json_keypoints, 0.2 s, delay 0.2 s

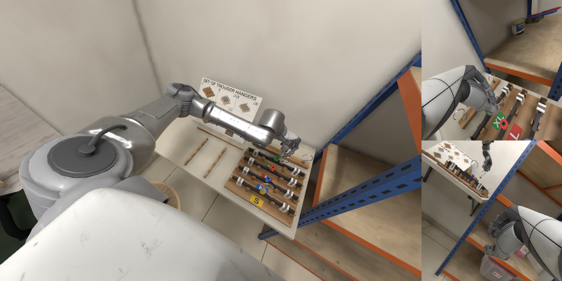R 98 -330 812, 49 5 -87, 87 7 50, 26, tips 15 30 134, 25 71 135, 6 72 136, -11 72 131. L 607 -53 1041, -14 -22 -96, -84 55 -1, 0, tips 19 -45 123, 20 -57 124, 7 -48 69, -11 -46 61. Base. Head 33 51. Camera 117 40 1592, 53 34 -78, 55 -84 0
{"right": {"points": [38.7, -335.5, 915.7, 78.2, -331.3, 800.3, 117.7, -328.2, 822.9], "thumb": [15.1, 29.6, 134.1], "index": [25.1, 71.2, 135.3], "middle": [6.5, 71.6, 135.5], "ring": [-11.1, 72.1, 131.2]}, "left": {"points": [623.3, -25.6, 1156.8, 598.4, -47.1, 1041.0, 615.1, -58.1, 1041.1], "thumb": [18.6, -44.6, 122.6], "index": [20.2, -57.1, 123.8], "middle": [7.4, -48.0, 68.6], "ring": [-11.0, -46.4, 60.8]}, "base": [0.0, 0.0, 0.000], "head": [0.577, 0.888]}

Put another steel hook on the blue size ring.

{"right": {"points": [38.8, -335.5, 915.7, 78.3, -331.4, 800.2, 117.8, -328.2, 822.9], "thumb": [15.3, 30.1, 134.2]}, "left": {"points": [549.0, -9.2, 1156.1, 516.6, -21.7, 1040.8, 528.9, -37.5, 1040.8], "thumb": [19.5, -55.9, 117.3], "index": [21.6, -46.8, 118.3], "middle": [7.3, -48.0, 68.5], "ring": [-11.0, -46.4, 60.7]}, "base": [-0.1, 0.0, 0.000]}
